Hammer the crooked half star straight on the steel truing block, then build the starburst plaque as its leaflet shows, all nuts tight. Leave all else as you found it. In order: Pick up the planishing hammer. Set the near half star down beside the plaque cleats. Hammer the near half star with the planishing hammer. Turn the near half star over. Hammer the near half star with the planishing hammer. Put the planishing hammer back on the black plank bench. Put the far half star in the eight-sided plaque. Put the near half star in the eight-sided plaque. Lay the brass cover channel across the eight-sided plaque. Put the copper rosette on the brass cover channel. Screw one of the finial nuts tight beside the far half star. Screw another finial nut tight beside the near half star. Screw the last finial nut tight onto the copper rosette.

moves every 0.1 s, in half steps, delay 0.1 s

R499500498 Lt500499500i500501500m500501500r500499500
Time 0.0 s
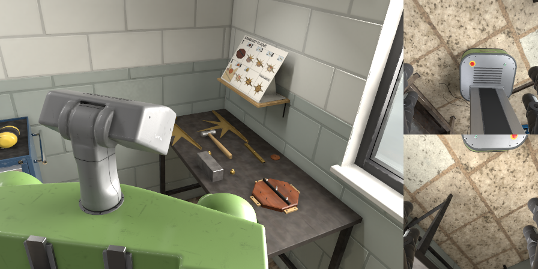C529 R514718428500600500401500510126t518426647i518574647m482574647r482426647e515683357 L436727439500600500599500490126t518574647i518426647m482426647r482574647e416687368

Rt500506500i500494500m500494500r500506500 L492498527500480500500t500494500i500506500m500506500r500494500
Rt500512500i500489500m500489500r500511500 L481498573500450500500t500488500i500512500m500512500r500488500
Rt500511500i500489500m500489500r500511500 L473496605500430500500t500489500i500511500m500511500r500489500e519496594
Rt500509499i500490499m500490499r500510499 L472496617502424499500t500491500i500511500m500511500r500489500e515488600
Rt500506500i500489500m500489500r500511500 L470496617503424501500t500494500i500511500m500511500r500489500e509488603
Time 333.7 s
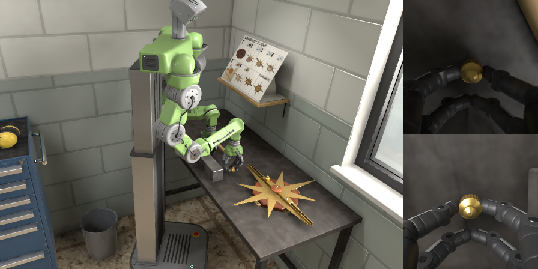C529 R551750624500600500405500468018t519483646i518517646m482506642r482494642e493696573 L520750659500600499598500480018t518518646i518484646m482495642r482506642e445691677

R523438462500482500500 L514438496501488502500
R544450440498466501500 L524448485501464502500
R560462418498450501500 L536460472501434502500
R572470404498440501500 L546472461500416500500
R575474401498438501500 L550476455500412500500
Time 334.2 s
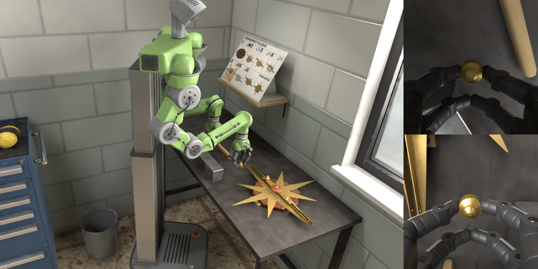C529 R559736611500600501416500446018t519483646i518517646m482505642r482494642e494689573 L524736657500600500600500508018t518518646i518484646m482495642r482506642e454694677

R579480401500434500500 L551480452501412502500
R582488402499432498500 L550484448501414502500
R585496403499432498500 L550492444500414500500
R585500405499432498500 L549496438499412498500
R585502405499430498500 L552500434499412498500
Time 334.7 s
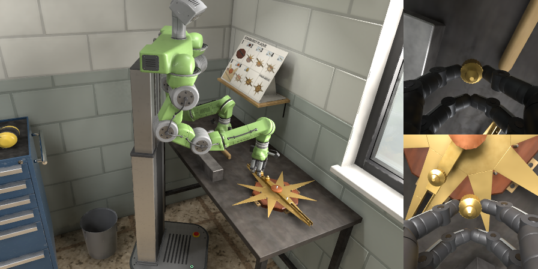C529 R580732586499600501460500408018t519483646i518517646m482505642r482494642e506682571 L538732644499600500564500577018t518518646i518484646m482495642r482506642e474697675

R584502406498430496500 L552500434500412500500
R570508415498442496500 L552502434498412501500
R553514430498456496500 L550502435497412499500
R534520442498468496500 L550502435499412498500
R521524452499476498500 L549500436499416498500
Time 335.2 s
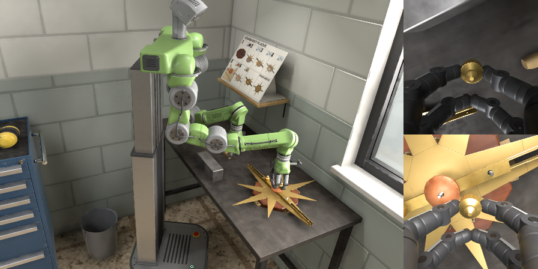C529 R599734563499600500513501401018t519483646i518517646m482505642r482494642e523676566 L552732627499600500489500599018t518518646i518484646m482495642r482506642e493697666

R512518471499486498500 L533498455499442498500
R504506489 L513498484497474499500
R498498501
hold
hold
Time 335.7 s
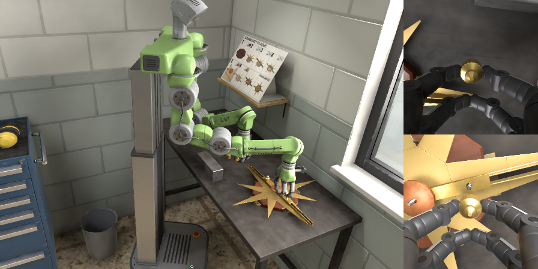C529 R603738556499600500524500403018t519483646i518517646m482505642r482494642e526676563 L560733617499600500449500586018t518518646i518484646m482495642r482506642e501698660

hold
R500500500
hold
hold
hold
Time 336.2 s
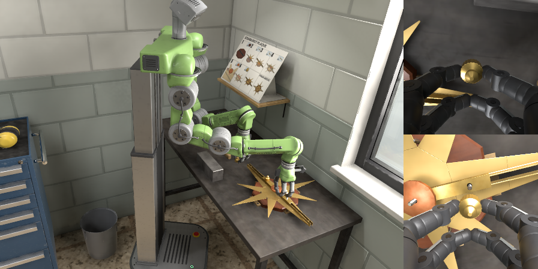C529 R603738556500600500524500403018t519483646i518517646m482505642r482494642e526676563 L559733617499600500449500586018t518518646i518484646m482495642r482506642e501698660

R497496503
R502498504
R505502502
R507504501
R508504503
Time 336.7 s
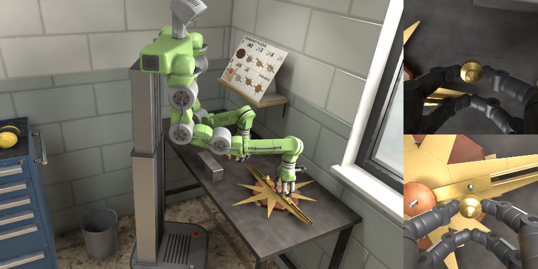C529 R603738557500600500524500403018t519483646i518517646m482505642r482494642e527676564 L559733618499600500449500586018t518518646i518484646m482495642r482506642e501698660

R506502504
R506502504
R506502504
R505504502
R503506501
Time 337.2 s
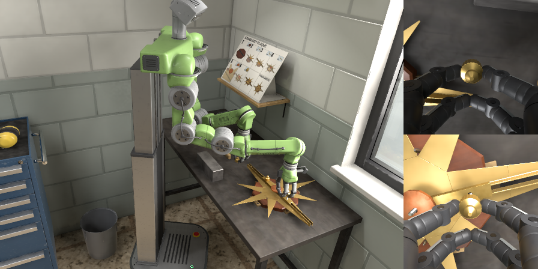C529 R606740557500600500524500403018t519483646i518517646m482505642r482494642e529676564 L559733618499600500449500586018t518518646i518484646m482495642r482506642e501698660

R501506502
R500506500
R498508501
R498510501
R498508501
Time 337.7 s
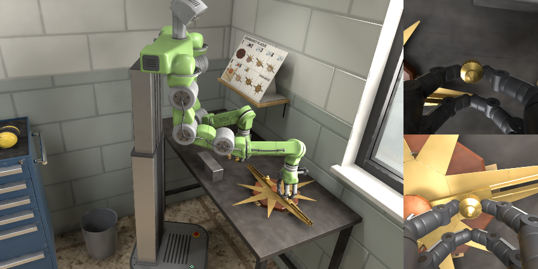C529 R607742557500600500524500403018t519483646i518517646m482505642r482494642e530677564 L559733618499600500449500586018t518518646i518484646m482495642r482506642e501698660

R498508501
R498508501
hold
hold
R499500507500548500500
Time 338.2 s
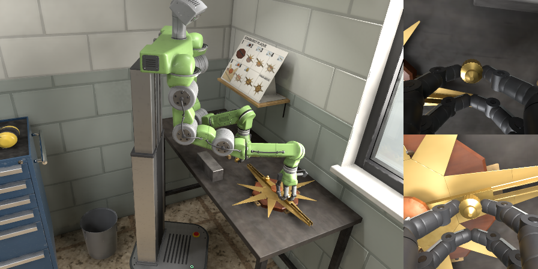C529 R606744557500600500524500403018t519483646i518517646m482505642r482494642e530678564 L559733618499600500449500586018t518518646i518484646m482495642r482506642e501698660

R499500513500596500500
R503500516500618500500
R507500517500622500500
R510500513498622501500
R511500511498620501500
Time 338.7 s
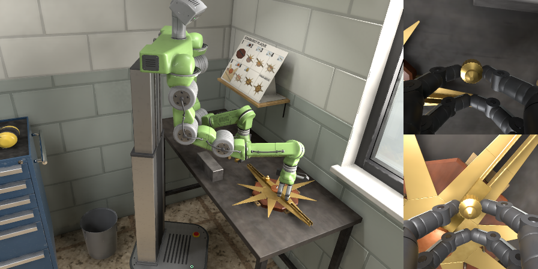C529 R607744561500600500451500413018t518483646i518517646m482505642r482494642e530681565 L559733618499600500449500586018t518518646i518484646m482495642r482506642e501698660

R514500507499620498500
R515500504499622498500
R515500500500622500500
R516500497500622500500
R514500492500620500500
